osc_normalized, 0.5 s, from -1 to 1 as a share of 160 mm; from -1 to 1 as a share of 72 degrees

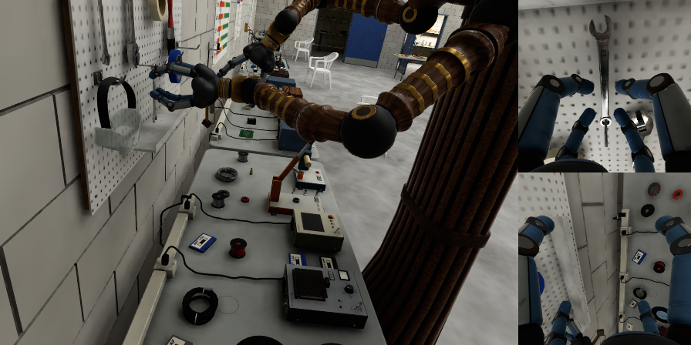R 700 -192 1309, 51 1 -86, -58 74 -34, 195, tips 0 -107 179, 107 0 179, 0 107 179, -108 0 179. L 917 115 1352, 100 -2 -6, -3 75 -66, 53, tips 0 36 178, 36 0 178, 0 -36 178, -36 0 178. Camera 631 1132 1588, -4 -90 -43, -99 -2 12

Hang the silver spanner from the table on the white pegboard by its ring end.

[0.000, -0.001, 0.000, 0.000, 0.000, 0.000, -0.99, 0.000, 0.000, 0.000, 0.000, 0.000, 0.000, 0.000, 0.000, 0.000, 0.000, 0.000, 0.000, -0.011, 0.001, 0.000, 0.000, 0.000, 0.000, 0.39, 0.000, -0.015, -0.001, -0.021, -0.005, -0.002, 0.006, 0.023, -0.002, 0.024, 0.001, -0.004]
